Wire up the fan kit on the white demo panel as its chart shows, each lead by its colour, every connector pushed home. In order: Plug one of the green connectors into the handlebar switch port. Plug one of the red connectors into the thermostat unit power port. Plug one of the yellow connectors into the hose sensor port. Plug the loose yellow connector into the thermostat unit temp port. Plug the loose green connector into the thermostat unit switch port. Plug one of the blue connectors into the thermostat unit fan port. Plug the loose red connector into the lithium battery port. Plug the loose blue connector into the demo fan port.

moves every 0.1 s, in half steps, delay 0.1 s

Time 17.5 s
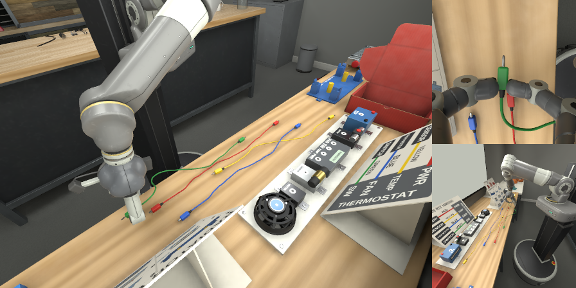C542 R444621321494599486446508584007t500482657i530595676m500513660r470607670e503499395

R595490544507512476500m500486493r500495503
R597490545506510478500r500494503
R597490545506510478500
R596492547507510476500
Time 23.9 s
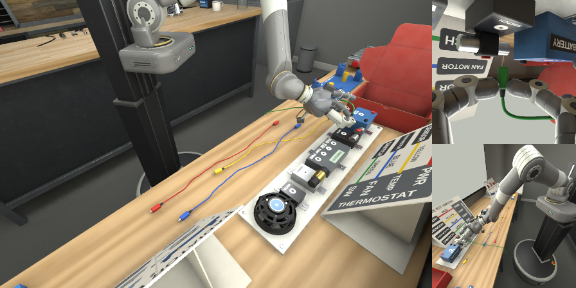C542 R612610397589541481522498598008t500482658i530594676m500513661r470595676e529498459

hold
hold
hold
hold
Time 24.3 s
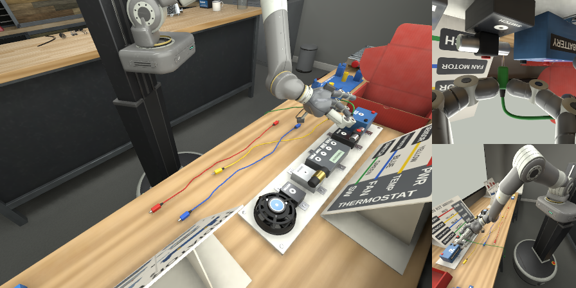C542 R612610397589541481522498598008t500482658i530594676m500513661r470595676e529498459

hold
hold
hold
hold
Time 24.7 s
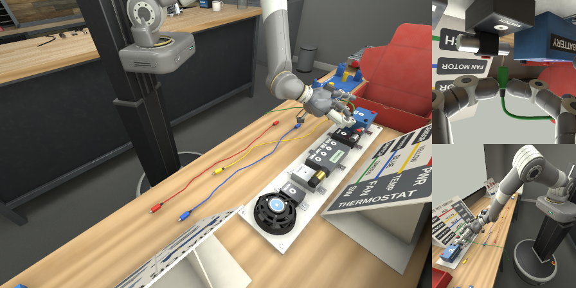C542 R612610397589541481522498598008t500482658i530594676m500513661r470595676e529498459

hold
hold
hold
hold
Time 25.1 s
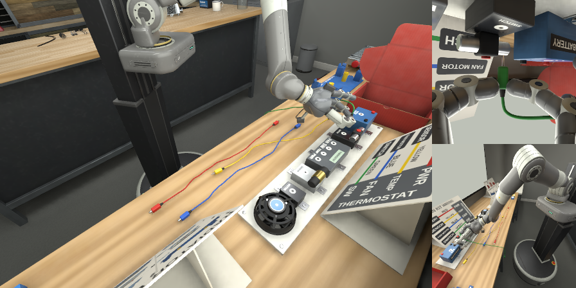C542 R612610397589541481522498598008t500482658i530594676m500513661r470595676e529498459

hold
hold
hold
hold
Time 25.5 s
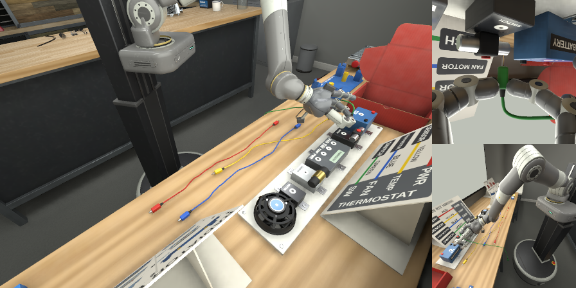C542 R612610397589541481522498598008t500482658i530594676m500513661r470595676e529498459

hold
hold
hold
hold
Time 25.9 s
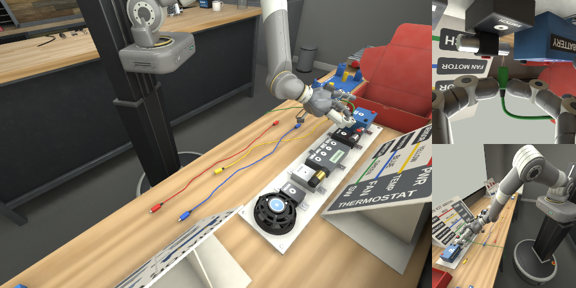C542 R612610397589541481522498598008t500482658i530594676m500513661r470595676e529498459

hold
hold
hold
hold
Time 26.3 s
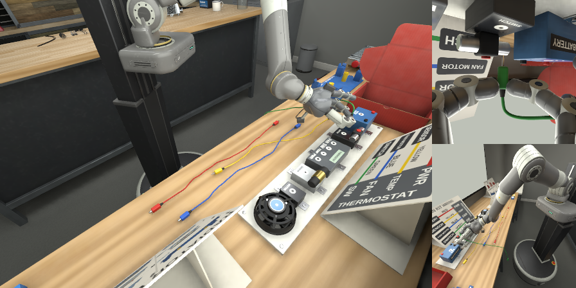C542 R612610397589541481522498598008t500482658i530594676m500513661r470595676e529498459

hold
hold
hold
hold
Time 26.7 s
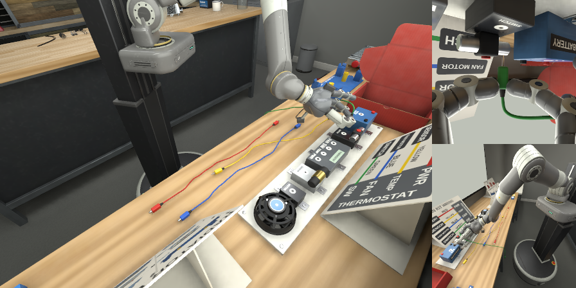C542 R612610397589541481522498598008t500482658i530594676m500513661r470595676e529498459

hold
hold
hold
hold
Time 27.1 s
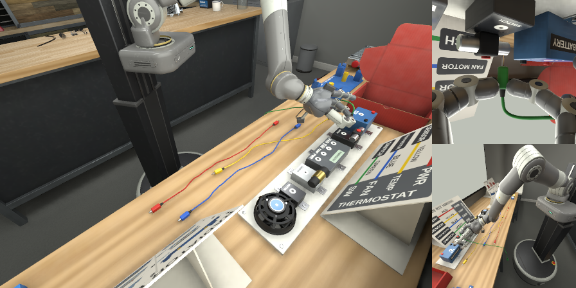C542 R612610397589541481522498598008t500482658i530594676m500513661r470595676e529498459

hold
hold
hold
hold
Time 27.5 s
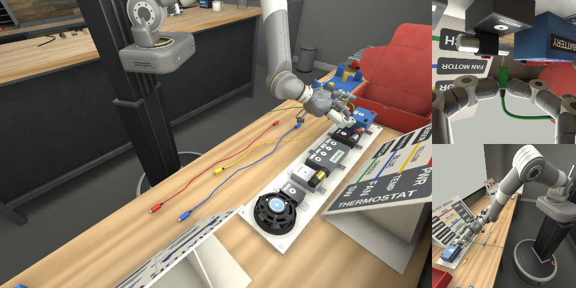C542 R612610397589541481522498598008t500482658i530594676m500513661r470595676e529498459

hold
hold
hold
hold
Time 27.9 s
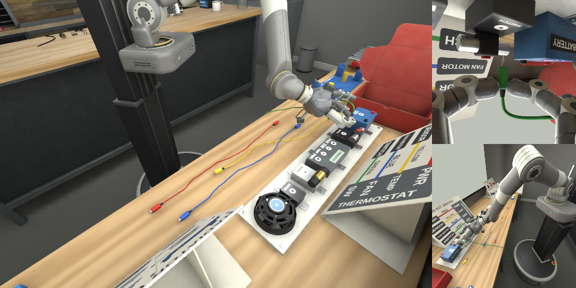C542 R612610397589541481522498598008t500482658i530594676m500513661r470595676e529498459

hold
hold
hold
hold
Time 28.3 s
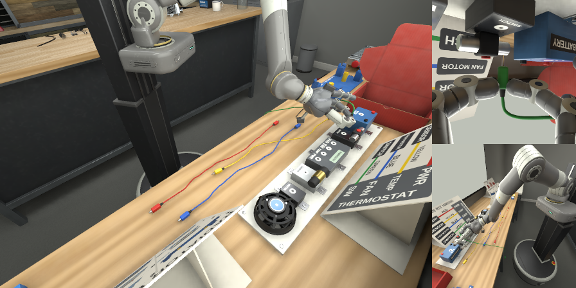C542 R612610397589541481522498598008t500482658i530594676m500513661r470595676e529498459

hold
hold
hold
hold
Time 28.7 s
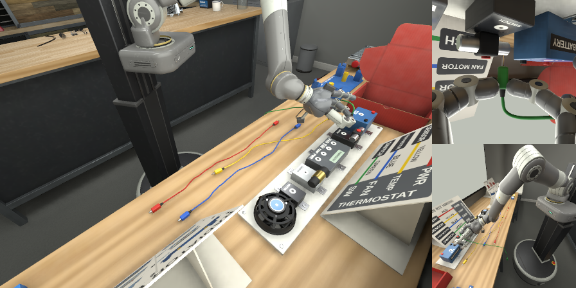C542 R612610397589541481522498598008t500482658i530594676m500513661r470595676e529498459

hold
hold
hold
hold
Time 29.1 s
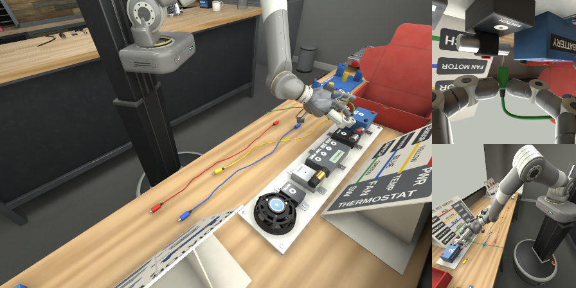C542 R612610397589541481522498598008t500482658i530594676m500513661r470595676e529498459

hold
hold
hold
hold
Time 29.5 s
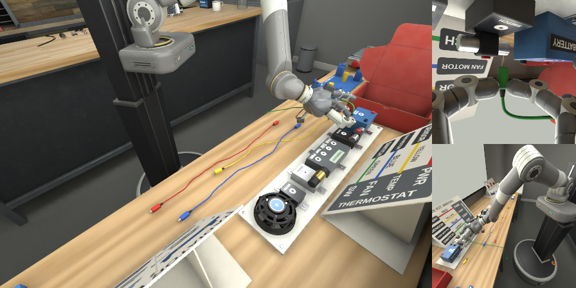C542 R612610397589541481522498598008t500482658i530594676m500513661r470595676e529498459

hold
hold
hold
hold
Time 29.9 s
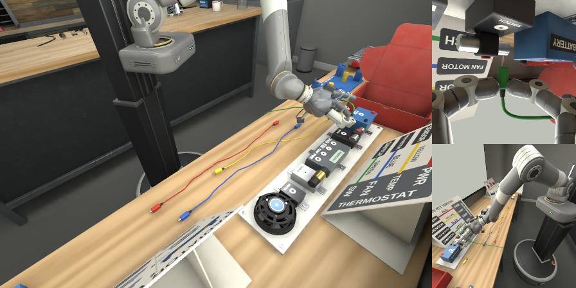C542 R612610397589541481522498598008t500482658i530594676m500513661r470595676e529498459

hold
hold
hold
hold
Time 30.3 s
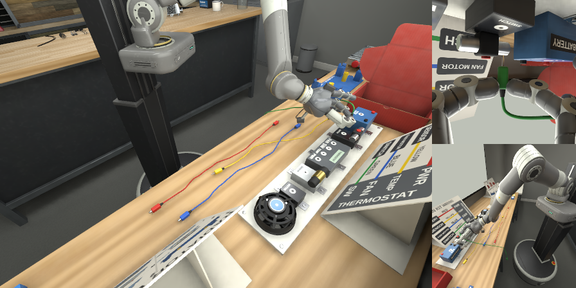C542 R612610397589541481522498598008t500482658i530594676m500513661r470595676e529498459

hold
hold
hold
hold
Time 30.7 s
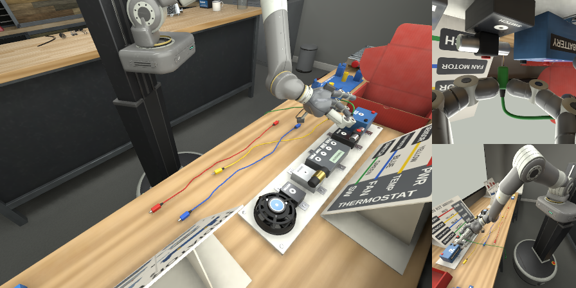C542 R612610397589541481522498598008t500482658i530594676m500513661r470595676e529498459

hold
hold
hold
hold
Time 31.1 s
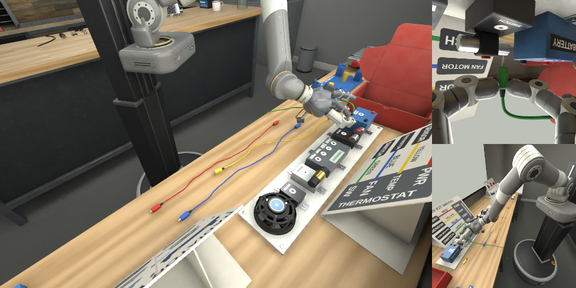C542 R612610397589541481522498598008t500482658i530594676m500513661r470595676e529498459

hold
hold
hold
hold
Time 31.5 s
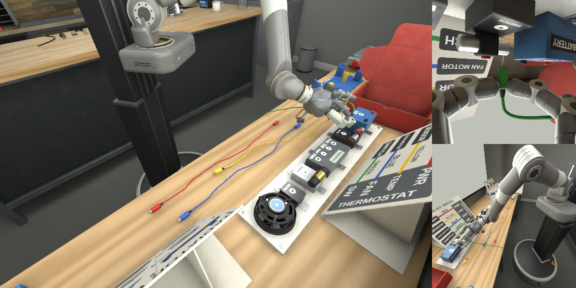C542 R612610397589541481522498598008t500482658i530594676m500513661r470595676e529498459

hold
hold
hold
hold
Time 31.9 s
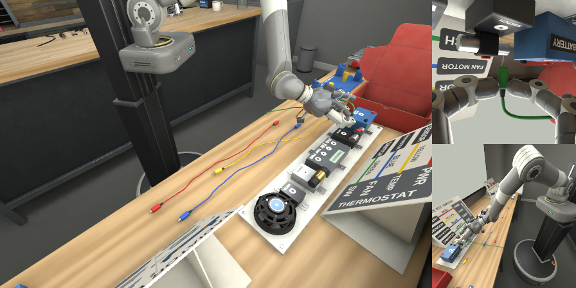C542 R612610397589541481522498598008t500482658i530594676m500513661r470595676e529498459

hold
hold
hold
hold
